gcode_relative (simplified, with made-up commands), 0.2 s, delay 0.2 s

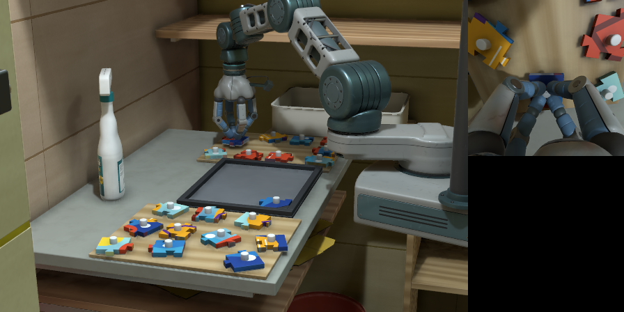R 654 -145 46, 0 -1 -100, 59 80 -1, 9, tips 0 -14 157, 14 0 157, 0 14 157, -14 0 157. Base. Camera -466 1528 614, 53 -79 -30, -83 -55 -2

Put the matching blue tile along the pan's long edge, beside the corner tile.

G91 G1 X-22.2 Y21.0 Z10.4 A0.0 B0.0 C0.7 S0.0
